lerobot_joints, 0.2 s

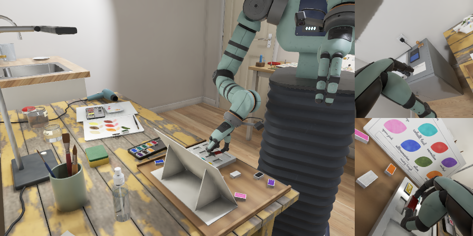R joints 5 24 -32 104 14 -99 100, 390 -253 792, -1 -10 -100, 83 -55 4, 15, tips 14 20 90, 14 58 91, 5 37 55. L joints 68 16 -41 81 65 -116 93, 566 -3 1089, 0 0 -100, -100 0 0, 81, tips 13 10 103, 18 -89 104, 3 -89 105. Torso joints 342. Base. Camera 1067 -34 1209, -81 -44 -37, -48 88 -1
{"right_j1.pos": 4.9, "right_j2.pos": 24.4, "right_j3.pos": -31.6, "right_j4.pos": 103.6, "right_j5.pos": 13.7, "right_j6.pos": -99.1, "right_j7.pos": 99.6, "right_grip.pos": 18, "right_thumb_x.pos": 13.9, "right_thumb_y.pos": 19.9, "right_thumb_z.pos": 90.3, "right_index_x.pos": 14.3, "right_index_y.pos": 58.0, "right_index_z.pos": 91.5, "right_middle_x.pos": 5.2, "right_middle_y.pos": 36.7, "right_middle_z.pos": 54.5, "left_j1.pos": 68.1, "left_j2.pos": 15.6, "left_j3.pos": -41.2, "left_j4.pos": 81.5, "left_j5.pos": 65.4, "left_j6.pos": -115.7, "left_j7.pos": 93.3, "left_grip.pos": 100, "left_thumb_x.pos": 12.7, "left_thumb_y.pos": 10.3, "left_thumb_z.pos": 103.3, "left_index_x.pos": 17.8, "left_index_y.pos": -89.0, "left_index_z.pos": 104.3, "left_middle_x.pos": 3.4, "left_middle_y.pos": -89.5, "left_middle_z.pos": 105.3, "t1.pos": 341.5, "forward.pos": 0.0, "left.pos": 0.0, "turn_left.pos": 0.0}

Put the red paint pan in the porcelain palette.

{"right_j1.pos": 5.7, "right_j2.pos": 31.3, "right_j3.pos": -31.4, "right_j4.pos": 102.8, "right_j5.pos": 16.4, "right_j6.pos": -94.2, "right_j7.pos": 95.9, "right_grip.pos": 0, "right_thumb_x.pos": 13.7, "right_thumb_y.pos": 23.9, "right_thumb_z.pos": 88.7, "right_index_x.pos": 15.4, "right_index_y.pos": 51.1, "right_index_z.pos": 89.0, "right_middle_x.pos": 5.2, "right_middle_y.pos": 37.1, "right_middle_z.pos": 53.4, "left_j1.pos": 68.1, "left_j2.pos": 15.6, "left_j3.pos": -41.2, "left_j4.pos": 81.4, "left_j5.pos": 65.4, "left_j6.pos": -115.7, "left_j7.pos": 93.4, "left_grip.pos": 100, "left_thumb_x.pos": 12.7, "left_thumb_y.pos": 10.3, "left_thumb_z.pos": 103.3, "left_index_x.pos": 17.8, "left_index_y.pos": -89.0, "left_index_z.pos": 104.3, "left_middle_x.pos": 3.4, "left_middle_y.pos": -89.5, "left_middle_z.pos": 105.3, "t1.pos": 341.6, "forward.pos": 0.1, "left.pos": 0.0, "turn_left.pos": 0.0}
